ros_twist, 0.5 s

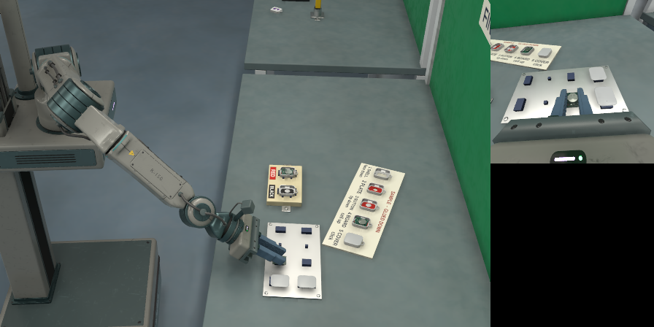R 622 -489 31, 83 -10 -55, -12 -99 0, 20. Camera 493 -1566 1101, 4 80 -60, 100 -5 0

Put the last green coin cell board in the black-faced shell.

twist: {linear: {x: 0.002, y: 0.014, z: 0.041}, angular: {x: 0.00, y: 0.00, z: 0.00}}
gripper: {position: 0.017}
